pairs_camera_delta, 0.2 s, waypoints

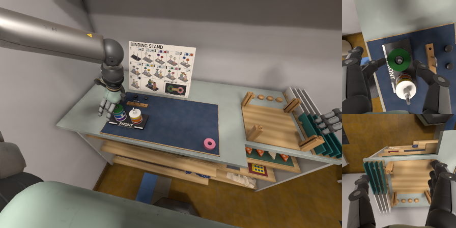R 577 49 421, 0 64 77, -98 -15 13, 126, tips 0 -75 145, 23 74 147, 0 74 147, -23 74 147. L -276 -41 652, -30 48 83, 47 -68 56, 56, tips 0 39 145, 23 -79 145, 0 -35 146, -23 -79 144. Base. Head 12 50. Camera 596, 0 -64 -77

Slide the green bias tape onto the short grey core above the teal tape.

R: position x=+0 y=+0 z=+0 rotation rx=+0.1 ry=+0.0 rz=+0.0 | L: position x=+26 y=-5 z=-20 rotation rx=-0.2 ry=-0.1 rz=+0.2 grip=+19 thumb thumb_x=+0 thumb_y=+10 thumb_z=+0 index index_x=+0 index_y=-15 index_z=-8 middle middle_x=+0 middle_y=-11 middle_z=+0 ring ring_x=+0 ring_y=-14 ring_z=-8 | base forward=+0 left=+1 turn_left=+0.0 | head pan=-0.1 tilt=+0.0
